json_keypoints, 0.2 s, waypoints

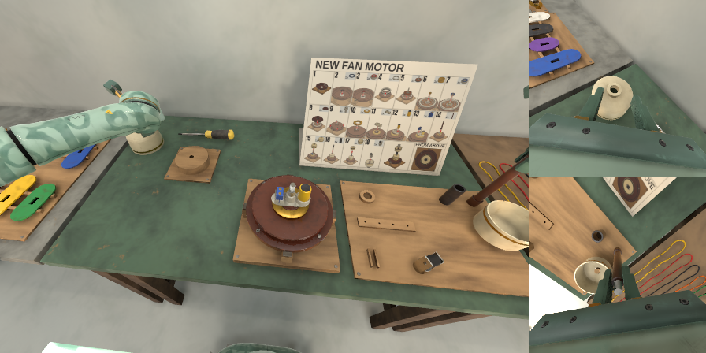R 536 -518 157, 1 0 -100, 87 -50 1, 18. L 664 435 98, 58 56 -59, 70 -72 0, 49. Base. Head 6 50. Camera 163 7 495, 64 6 -77, 10 -100 0
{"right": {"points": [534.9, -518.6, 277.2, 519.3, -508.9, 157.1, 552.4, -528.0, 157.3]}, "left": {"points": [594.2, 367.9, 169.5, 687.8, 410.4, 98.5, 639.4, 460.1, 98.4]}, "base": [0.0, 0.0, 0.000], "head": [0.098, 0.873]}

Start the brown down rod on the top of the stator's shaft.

{"right": {"points": [534.5, -516.8, 304.8, 526.7, -511.6, 184.8, 544.0, -521.8, 184.9]}, "left": {"points": [594.3, 367.9, 169.5, 687.8, 410.4, 98.5, 639.4, 460.1, 98.5]}, "base": [0.1, 0.0, 0.000], "head": [0.100, 0.874]}
